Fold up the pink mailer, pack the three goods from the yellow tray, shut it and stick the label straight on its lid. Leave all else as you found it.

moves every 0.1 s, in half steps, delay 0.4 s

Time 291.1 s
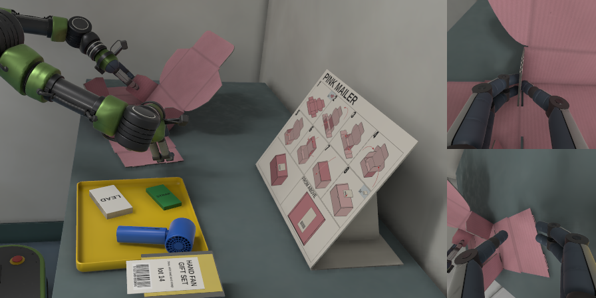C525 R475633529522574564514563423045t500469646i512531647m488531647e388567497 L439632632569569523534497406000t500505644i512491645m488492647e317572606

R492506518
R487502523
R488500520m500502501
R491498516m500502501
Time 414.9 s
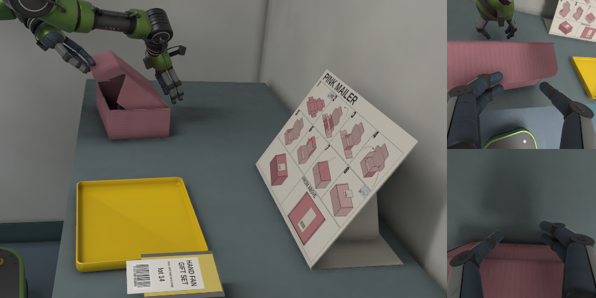C525 R470627606532594511548494413060t500461646i512538646m488538647e394550535 L414604580577563497507486401060t500539645i512461647m488463647e283569604

L524502507462476505500t500499500i500501500
L523502508462476505500m500501499
L522500506459478504500
L520498507459480504500i500499501
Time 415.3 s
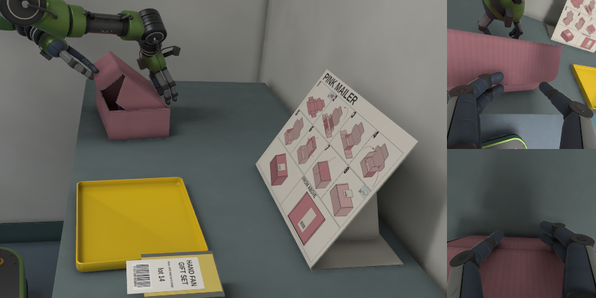C525 R466627604533594511548493413060t500461646i512538646m488538647e389554532 L417608581580560497516473405058t500538645i512463646m488463647e284569604

L517494511456484503500i500498501m500499500
L516492512455488504500t500501500i500497501m500498500
L514492513455490504500
L514492513454492502500t500502500i500495501
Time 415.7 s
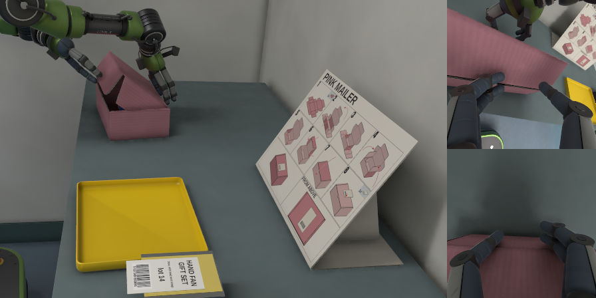C525 R466627604532594511548494413060t500461646i512538646m488538647e389554532 L421609583579561494530453417056t500537645i512465646m488464646e286570603

L514492513454492502500i500494501
L516490512455492504500t500502500i500492501m500498500
L517492511458490511500i500492501
L519494510462490518500t500502500i500492501m500498500
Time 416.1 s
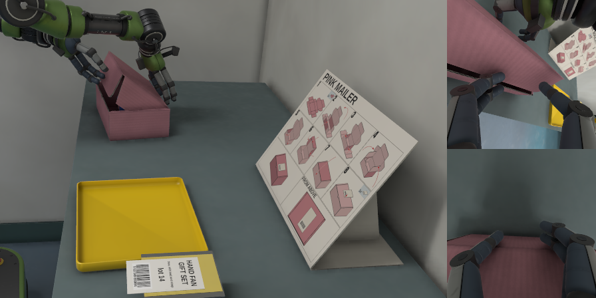C525 R466627604532594511548494413060t500461646i512538646m488538647e389554532 L423608584578561485537436433056t500538645i512465646m488463646e288570602

L521498509470490528500t500501500i500493501
L520500507479488537500t500499500i500498500m500500501
L518504504488488541500t500495500i500504500m500503501
L515508503496490539500t500493499i500507499m500505500
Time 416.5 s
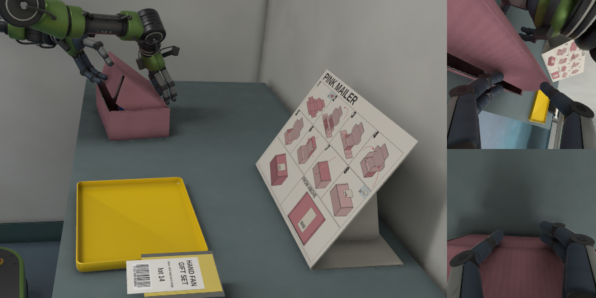C525 R466627604532594511548494413060t500461646i512538646m488538647e389554532 L425606586577558473543422454060t500540645i512462646m488462646e291571601

L508522502501496527500
L500528500505502513500i500508499m500504499
L491534496505508502500t500493500i500508500m500504500
L486534496504510495500t500493500i500509500m500504500
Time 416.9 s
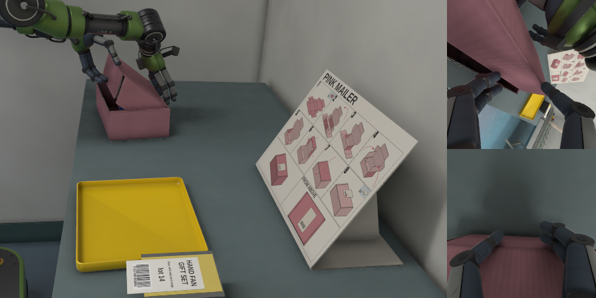C525 R466627604533594511548494413060t500461646i512538646m488538647e389554532 L428607587564570469563429469063t500540645i512458647m488462647e297571602

L489524497t500492500
Lt500494500
Lt500495500i500506499
L500502500502500499500t500494499i500507499m500501499
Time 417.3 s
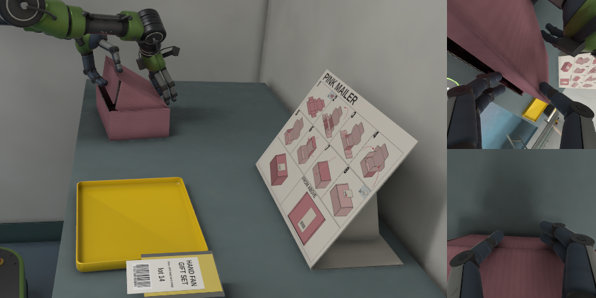C525 R466627604532594511548494413060t500461646i512538646m488538647e389554532 L428611588558576470568434468056t500537645i512461646m488467646e298572602

Lt500495499
Lt500496499i500506499m500499500
L498502501503500501500t500497500i500505500
L495502498501494506500t500499500i500503500m500497501
L491504496499488512500t500502501i500500499m500495501
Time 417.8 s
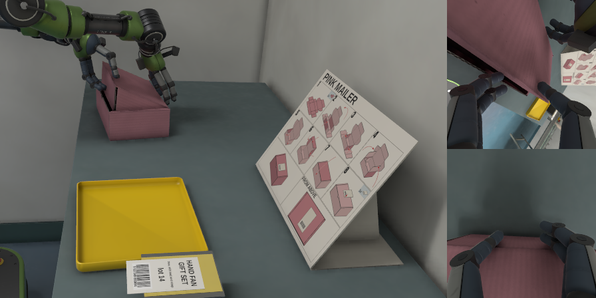C525 R466627604532594511548494413060t500461646i512538646m488538647e389554532 L427614587559575469566433465051t500535645i512463647m488470646e297571602

L488506495500484516500t500505501i500496500m500491501
L486506496501482518500t500504500i500497500m500494500
L486512496505482518500t500506500i500494500m500493500
L483518493509486516500i500497500m500496500
L483530493516494512500
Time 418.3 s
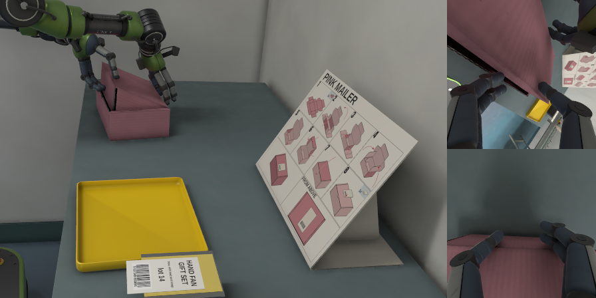C525 R466627604532594511548494413060t500461646i512538646m488538647e389554532 L426614587557576470569436467054t500537645i512464647m488467646e297571602

L484540495521502509500t500500499i500501500m500501500
L486548496521506509500t500493500i500505500m500505500
L489548497518506508500
L494544497514504508500m500504499
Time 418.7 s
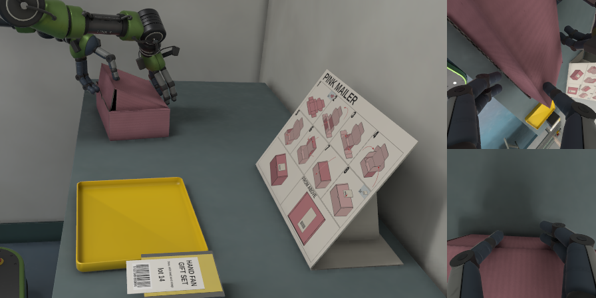C525 R466627604532594511548494413060t500461646i512538646m488538647e389554532 L424617587551583479579444474069t500546646i512459647m488459647e295571603

L495536498t500493500i500504500m500504500
L496522497505502504500t500497500i500498500m500498500
Lt500497500
L497502499i500497500
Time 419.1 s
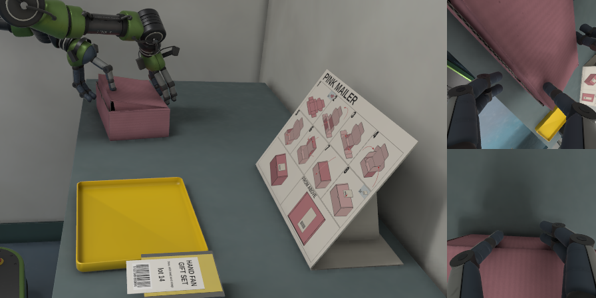C525 R466627604532594511548494413060t500461646i512538646m488538647e389554532 L422624586547587487580451466063t500543645i512462647m488463647e296571603

L497502499t500497500
hold
R500492500 L499494498t500496500
R503456501 L498460501
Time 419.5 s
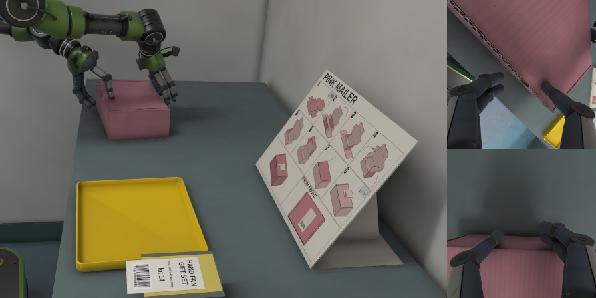C525 R466627604532594511548494413060t500461646i512538646m488538647e389554532 L421628586545588489581454464062t500542645i512462647m488462647e297571603

R508416502t500502500i500498500m500497500 L499420507503502501500t500495500i500502500m500501500
R511408499499498498500t500504500i500497500 L501406536508508502500i500504500m500504500
R512424493500498496500t500503500i500497500m500497500 L502418567515516508500t500494499i500507499m500507499
R510454490499496494500t500504500i500497500m500497500 L502444597522522511500t500498500i500501500m500502500
R511476487498496492500t500510498i500492499m500492499 L506462613526526511500t500493499i500504499m500504499
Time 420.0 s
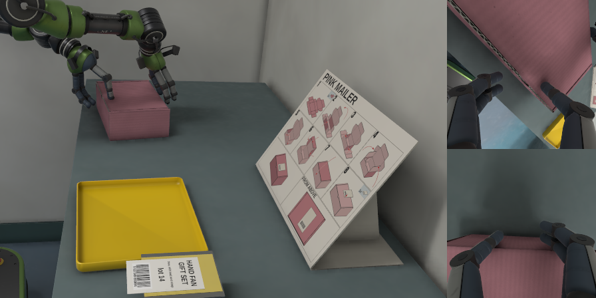C525 R466623605532594511549494413060t500461646i512538646m488538647e388555532 L421625586545589489581454464060t500539646i512461647m488462647e296571603

R508492486498496492500t500504500i500495500m500495500 L506474620526528511500t500499500i500501500m500501500
R508498486498496492500t500504499m500496499 L505478622529528512500t500495500i500505500m500505500
R507502487500496491500t500510498i500492499m500491499 L502478622529528512500t500499500i500501500m500501500
R508502485500496491500t500504500i500496500m500495500 L502478622530528513500t500494499i500504500m500504500
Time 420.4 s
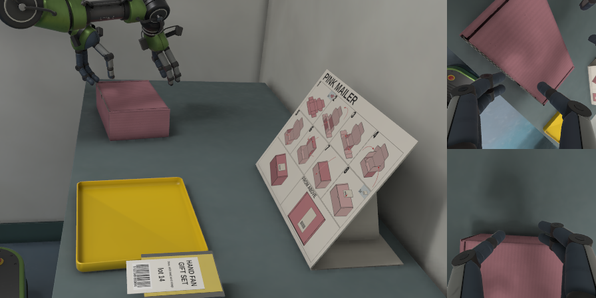C525 R468612604534593511549493413054t500464646i512535647m488535647e388555531 L422613596541591493580460454051t500534645i512466646m488466646e298572602

R508504482500496491500t500502501i500496500 L504478621527526513500t500499500i500501500m500501500
R512504480499494489500t500501501i500498500m500499500 L504480621528526514500t500494499i500505499m500505499
R516506471498490483500t500501501i500498501m500498501 L504480621527526513500t500500501i500502500m500502500
R521508459496486475500t500505499i500497499m500496499 L504480621530528513500t500497500i500503500m500503500
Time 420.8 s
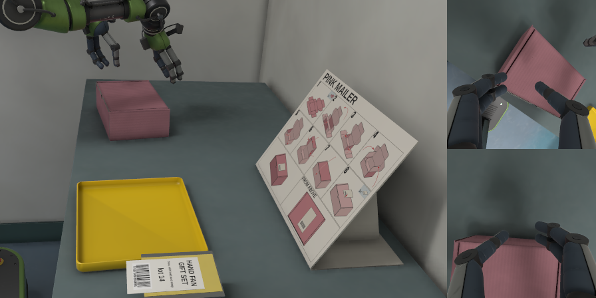C525 R470611602538592511551489415040t500472644i512529646m488529646e387556530 L423609618535594502572474436044t500531645i512469646m488469646e308572603

R526510447493480470500t500511497i500491498m500490498 L501478620529528512500t500491498i500507499m500507499
R528512439491478466500t500502500i500498500m500498500 L502478613527526513500t500499500i500500501m500500501
R526510436489476463500t500496501i500501501m500502501 L500484580518518508500t500493498i500505499m500505499
R522508436489476463500 Lt500504502i500500501m500499501
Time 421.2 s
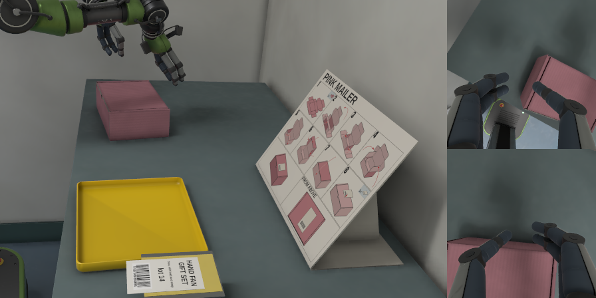C525 R473612598546588512554484417032t500476645i512525646m488524647e385558527 L424605642528595514560493420037t500527645i512472646m488472646e323570611

R519504435489476463500t500496501
R516502437487474464500 Li500499501
R511502437484474463500
R509502441483474464500 Lt500501500
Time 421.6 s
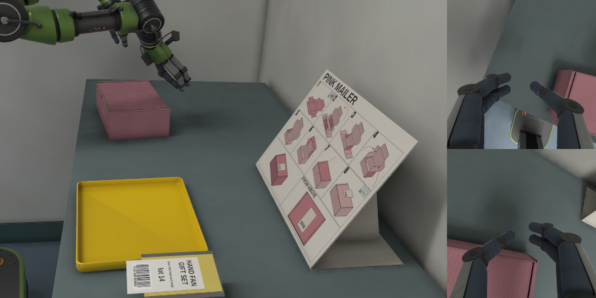C525 R478614589559580515559470425024t500480645i512521646m488520646e382561522 L425602659526594523549508413030t500522644i512475646m488475646e330568617

R504500441482474467500
R499498444482474467500
R495498444480474468500
R489498447480474468500
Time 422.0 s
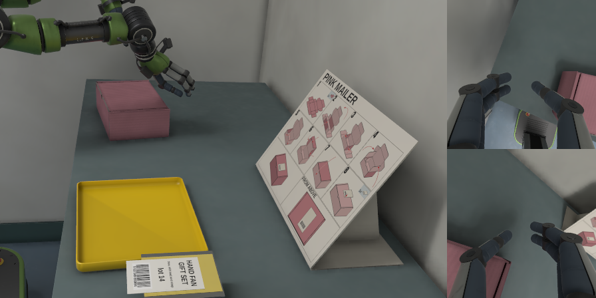C525 R482614578572566519561451438030t500476645i512523646m488523647e375565516 L424602660525594523548509413033t500525646i512475647m488475647e330568618

R487496446479474470500
R483496448478474471500
R480496450476474472500
R476498452476472472500
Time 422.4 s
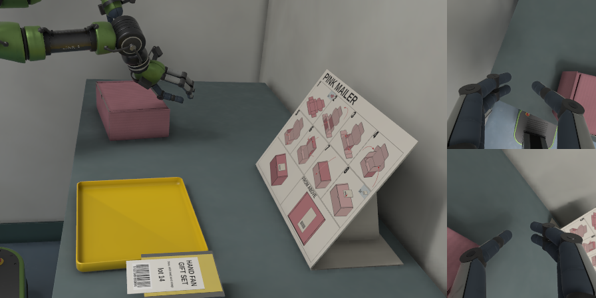C525 R482614567582551526557431456030t500476645i512523646m488523647e367569509 L425602660525594523548509413034t500526646i512475647m488475647e330568618

R472498453474472473500
R469498455474472473500
R467498456473472476500
R463500457473472476500
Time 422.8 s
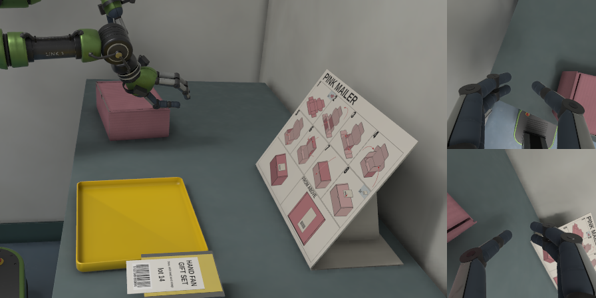C525 R479613559585541533550417476030t500476645i512523646m488523647e359571505 L424602660525594523548509413034t500526646i512475647m488475647e330568618

R461500457471472477500
R461500462472474479500
R472498474481482485500
hold
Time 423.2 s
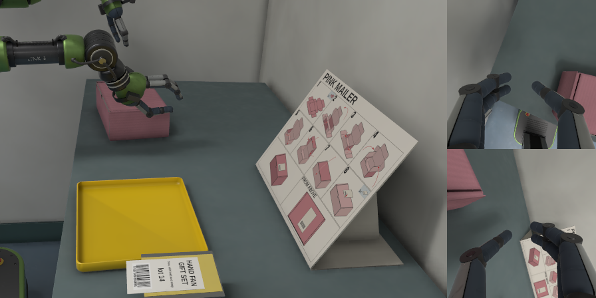C525 R474613551584534542539408498030t500476645i512523646m488523647e350572501 L424602660525594523548509413034t500526646i512475647m488475647e330567618

R495498496
hold
hold
hold
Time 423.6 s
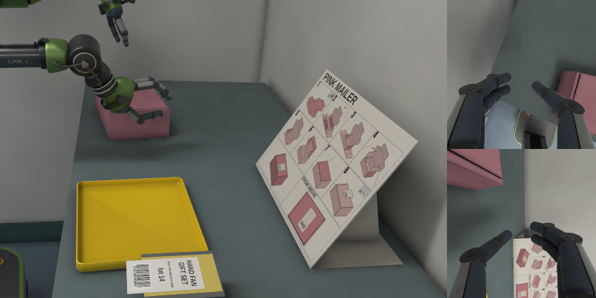C525 R469613546581531549528405515030t500476645i512523646m488523647e345572499 L424602660525594523548509413034t500526646i512475647m488475647e330567618

hold
hold
hold
L498498496
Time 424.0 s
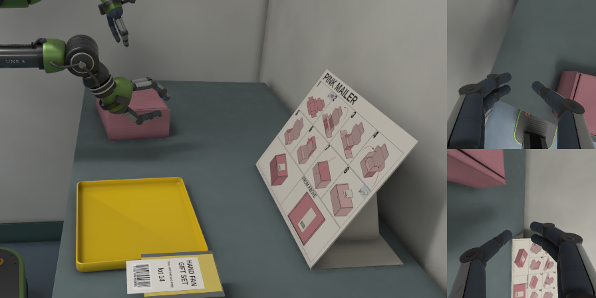C525 R468613545581531550527405516030t500476645i512523646m488523647e344572499 L424602660525594523548509413034t500526646i512475647m488475647e331567618

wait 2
L497498499
hold
B500498499
B499491495
B497481490
B496471485
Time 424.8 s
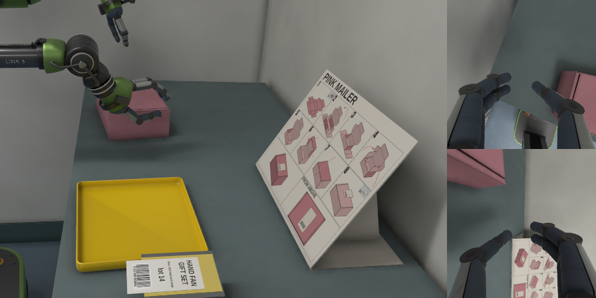C525 R468613545581531550527405516030t500476645i512523646m488523647e344572499 L424602660525594523548509413034t500526646i512475647m488475647e330568618

L501494488503500501500 B495462480
B493454476
B492447473
B491442470
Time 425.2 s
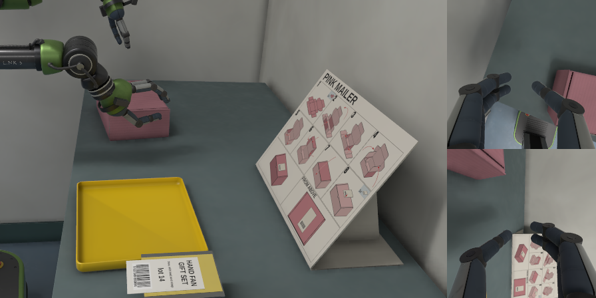C525 R470613535582531547527405516030t500476645i512523646m488523647e344572491 L429602651526594522546508411034t500526646i512475647m488475647e334568610

B490438467
B490436466
B490435466
B490435466
